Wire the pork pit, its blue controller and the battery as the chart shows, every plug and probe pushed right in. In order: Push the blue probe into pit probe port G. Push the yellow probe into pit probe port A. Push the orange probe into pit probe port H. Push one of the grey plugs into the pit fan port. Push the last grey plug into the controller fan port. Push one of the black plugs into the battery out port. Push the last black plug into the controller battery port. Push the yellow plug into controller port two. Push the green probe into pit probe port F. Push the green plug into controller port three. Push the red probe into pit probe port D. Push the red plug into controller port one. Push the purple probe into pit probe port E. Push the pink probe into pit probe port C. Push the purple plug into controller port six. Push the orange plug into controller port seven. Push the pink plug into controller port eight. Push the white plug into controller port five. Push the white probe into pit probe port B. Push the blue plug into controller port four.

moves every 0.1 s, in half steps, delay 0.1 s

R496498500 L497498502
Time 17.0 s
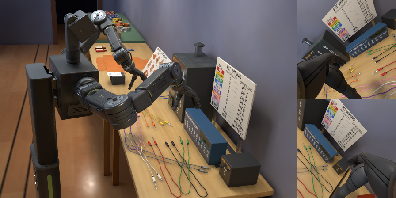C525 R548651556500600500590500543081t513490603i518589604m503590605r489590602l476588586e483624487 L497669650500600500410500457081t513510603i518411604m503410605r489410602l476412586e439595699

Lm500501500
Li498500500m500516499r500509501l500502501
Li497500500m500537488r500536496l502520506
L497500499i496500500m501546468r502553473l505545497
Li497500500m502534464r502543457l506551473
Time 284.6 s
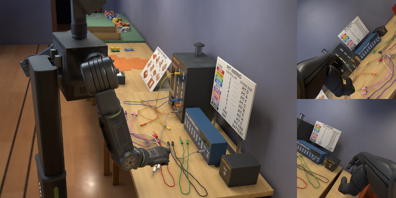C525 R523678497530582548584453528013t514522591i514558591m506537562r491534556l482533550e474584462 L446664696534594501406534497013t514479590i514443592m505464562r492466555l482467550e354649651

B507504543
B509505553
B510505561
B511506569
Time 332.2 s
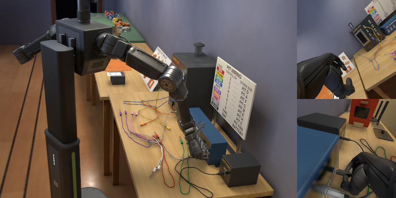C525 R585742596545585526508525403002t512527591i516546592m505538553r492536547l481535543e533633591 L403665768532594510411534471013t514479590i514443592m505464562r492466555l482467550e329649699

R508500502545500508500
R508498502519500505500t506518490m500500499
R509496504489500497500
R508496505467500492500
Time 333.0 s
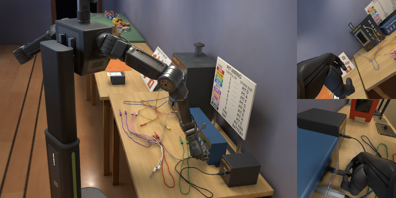C525 R585742596545586525508525403002t513528591i516546592m505538552r492536547l481535543e533634592 L403665768532594510411534471013t514479590i514443592m505464562r492466555l482467550e329649699

hold
hold
hold
R508498505492500498500
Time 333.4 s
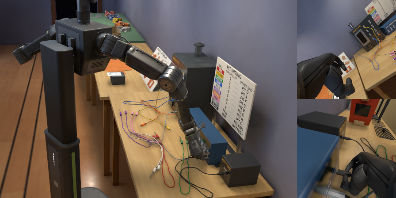C525 R585742596546586524508522403002t513527591i516546592m505538552r492536547l481535543e533634593 L403665768532594510411534471013t514479590i514443592m505464562r492466555l482467550e329649699

R509498506478500495500
R509498506481500495500
R509498506503500501500
R509498504525500506500
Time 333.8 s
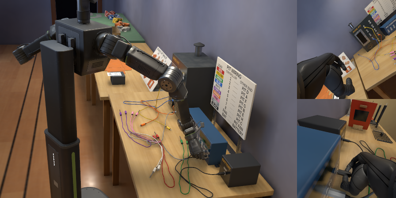C525 R585742596547586517509515401002t513528591i516547592m505538552r492536547l481535543e534635595 L403665768532594510411534471013t514479590i514443592m505464562r492466555l482467550e329649699

R508500502540500508500
R507502500546500510500
R507502500548500510500
R507502500
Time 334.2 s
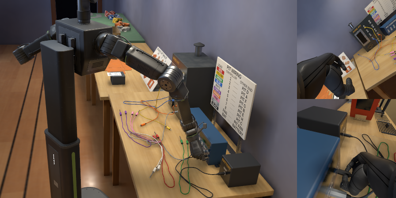C525 R585742597543583537507537408002t514527591i516546592m505538552r492536547l481535543e533633589 L403665768532594510411534471013t514479590i514443592m505464562r492466555l482467550e329649699

R507500500504498500500
R508500502478498495500
R507500503460500492500
R508498505454500490500
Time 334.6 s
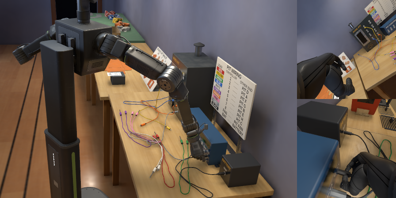C525 R586742596543584534508534406002t514527591i516546591m505538552r492536547l481535543e533633590 L403665768532594510411534471013t514479590i514443592m505464562r492466555l482467550e329649699

R508498505452500490500
R508498505459500490500
hold
hold
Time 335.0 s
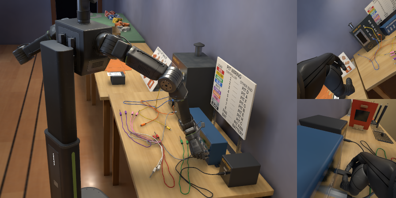C525 R586742596548587514509511401002t514527590i516546592m505538552r492536547l481535543e534636596 L403665768532594510411534471013t514479590i514443592m505464562r492466555l482467550e329649699

hold
hold
hold
R508500502508500502500
R508500502522500505500
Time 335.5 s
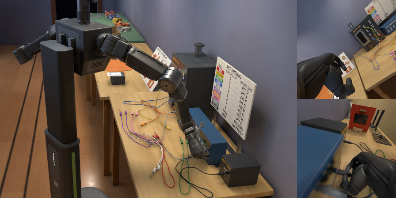C525 R586742596548587513509510401002t514527590i516546592m505538552r492536547l481535543e534637597 L403665768532594510411534471013t514479590i514443592m505464562r492466555l482467550e329649699

R510500501536500509500
R507500500544500511500
R507500500548500510500t506518490i503485490
R508502502548500510500
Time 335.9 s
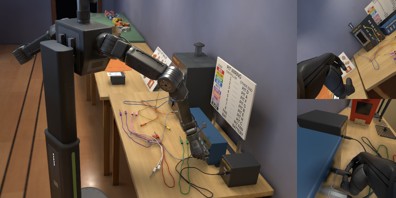C525 R586742596544584532508531405002t513527590i516546591m505538552r492536547l481535543e533633590 L403665768532594510411534471013t514479590i514443592m505464562r492466555l482467550e329649699

R508500502540500508500
R508498502526500505500
hold
hold
